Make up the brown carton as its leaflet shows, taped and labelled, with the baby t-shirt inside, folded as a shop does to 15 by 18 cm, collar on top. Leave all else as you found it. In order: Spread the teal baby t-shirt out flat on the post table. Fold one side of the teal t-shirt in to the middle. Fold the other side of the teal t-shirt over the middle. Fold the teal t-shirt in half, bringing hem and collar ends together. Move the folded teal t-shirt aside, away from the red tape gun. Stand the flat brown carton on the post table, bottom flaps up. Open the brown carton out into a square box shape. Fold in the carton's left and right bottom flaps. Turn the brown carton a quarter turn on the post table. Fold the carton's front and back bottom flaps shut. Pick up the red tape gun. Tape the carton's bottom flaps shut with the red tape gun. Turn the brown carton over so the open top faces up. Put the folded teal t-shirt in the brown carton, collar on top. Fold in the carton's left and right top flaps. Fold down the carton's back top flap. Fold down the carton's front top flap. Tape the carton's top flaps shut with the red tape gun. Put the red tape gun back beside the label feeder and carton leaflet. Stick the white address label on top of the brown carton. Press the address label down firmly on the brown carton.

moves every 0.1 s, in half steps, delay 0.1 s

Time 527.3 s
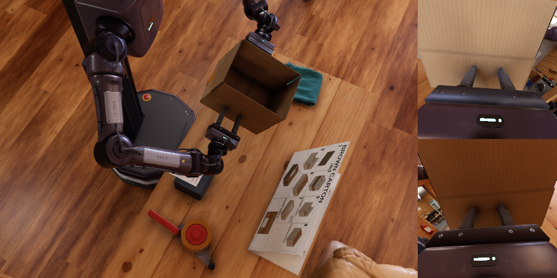C565 R525857443534500594586539468050e435802381 L542857490466500406414461531050e520800596

R498514520493500481500 L490514491493500481500
R498514520493500481500 L490516491493500481500
R498514518493500481500 L490516489493500481500
R500514517494500483500 L490514489494500483500
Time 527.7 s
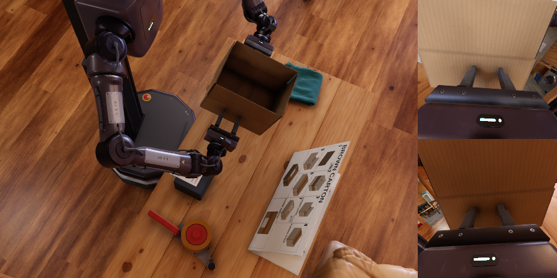C565 R525861444535500594591525466050e436803381 L542861490466500406409475533050e520802594

R500512517496500482500 L490514489494500483500
R500512517496500482500 L490512489494498483500
R500510517494500483500 L490512489494498483500
R500508519494500483500 L492510490492500484500
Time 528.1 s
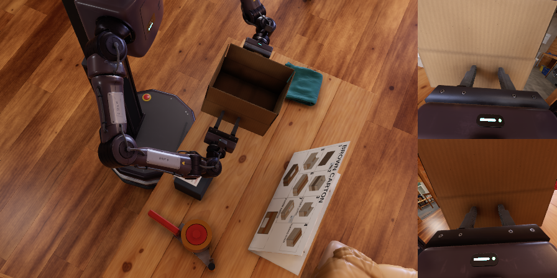C565 R525864444535500594593512466050e438805382 L541864490466501406407487534050e520804592

R502508518495500485500 L492510490493500486500
R501506516495500487500 L492508488495498487500
R501504516498500488500 L492504488496498489500
R501502516499500492500 L494502487497500492500
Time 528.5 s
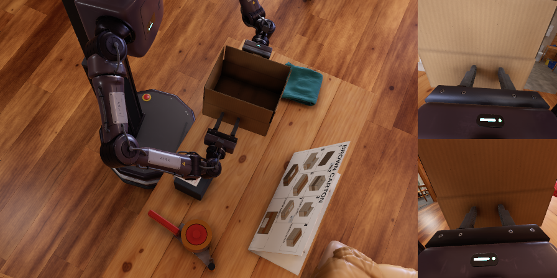C565 R525866444535500594594503465050e438805383 L541866490466500406406497534050e520806591

R501500516499500496500 L494502487499500496500
L492498488
hold
hold
hold
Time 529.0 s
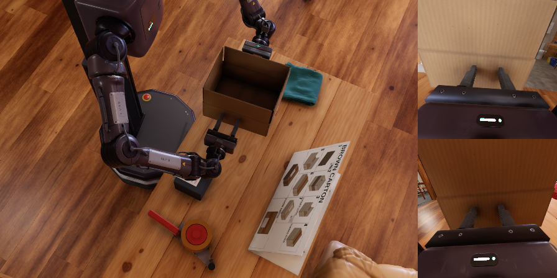C565 R525867444535500594594500465050e439806383 L542867490465501406406500535050e520806590

R501498516 L492500488
R501502516 L492504490
R501508516499500498500 L492508490501498497500
R501510515497500499500 L492512490
R501512515496500501500 L494514489504500499500
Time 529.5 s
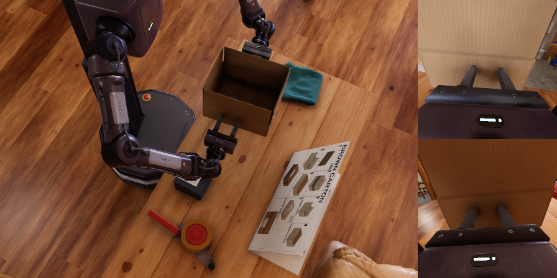C565 R525869444535501594594500465050e440807383 L541869490466502406406500534050e520807590

R501514515496500501500 L494514489504500499500
R503514514496500501500 L494514489506500498500
R501514515494500502500 L492514490506498498500
R501512515492500503500 L492512490505498496500
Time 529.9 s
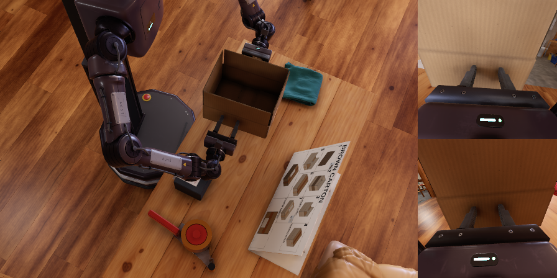C565 R525873444535504594594500465050e441807384 L542873490466505406406500534050e520807588

R501514515492500503500 L492514490508500497500
R501516515492500503500 L494514489509500497500
R503514514490500501500 L494516489509500497500
R503514514488500502500 L494514489509500497500
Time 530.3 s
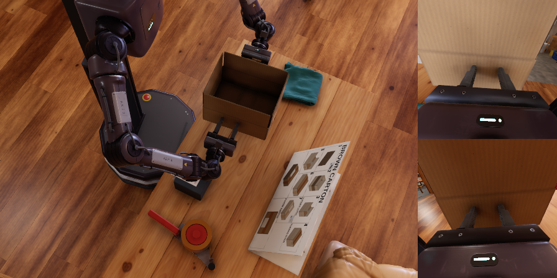C565 R524876444535511593594500465050e442806383 L542876490466512407406500534050e522805587

R501516515489500504500 L492516490511498496500
R501516515489498504500 L492516490511498496500
R501514515490498501500 L492516490511500494500
R501514515490500501500 L492516490511500496500
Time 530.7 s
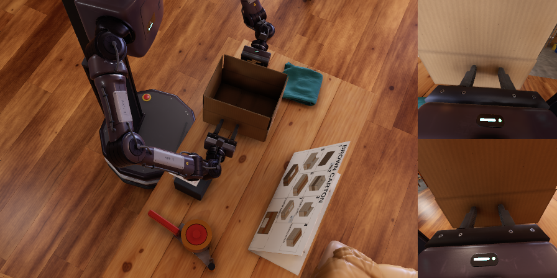C565 R524880444534520592594500465050e444804383 L542880491467520408406500534050e524802586

R501514515489500504500 L495514491511500496500e504492494
R501514515489500504500 L495512491511500496500e503494497
R501512515491500503500 L493512492509500495500e504496494
R501510515492498503500e520494504 L493512492507500495500e504498492
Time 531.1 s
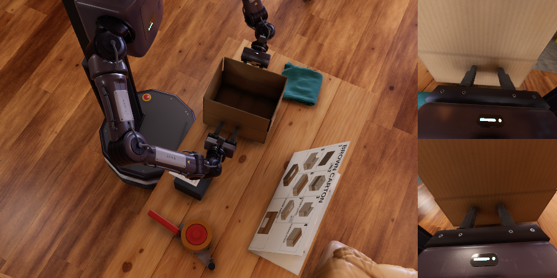C565 R524884443534529590594500465050e445802383 L542884491467529410406500534050e524800586

R503508514492498503500 L493510492508500497500e504498492
R503508514494500500500 L494506489508500497500e502498495
R501506515494500500500 L492506490506500498500
R501502515 L492502490
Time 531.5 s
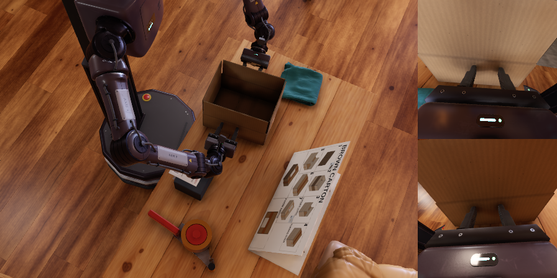C565 R524887443533534588594500465050e447800383 L542887491468535412406500534050e525799586

R501500515498500501500 L492500490
L492498490500500500500
R503496516 L492498490
hold
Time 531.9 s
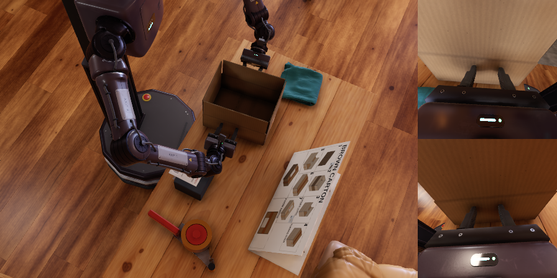C565 R524888443533536587594500465050e447800383 L542887491468536412406500534050e525799586

hold
R501496510 L494498494e496508501
R498494507 L495498498e495510504
R495496498500500500500 L498498505e496504506
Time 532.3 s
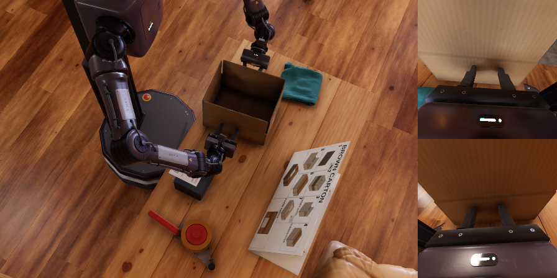C565 R524887443533536587594500465050e447799383 L542888491468536412406499534050e524800587

R492496488498500501500 L500496513e495502510
R491496480496500501500 L505498521502498499500e494502513
R490494478494500502500 L507500525e495500510
R490494478 L507498525501500497500
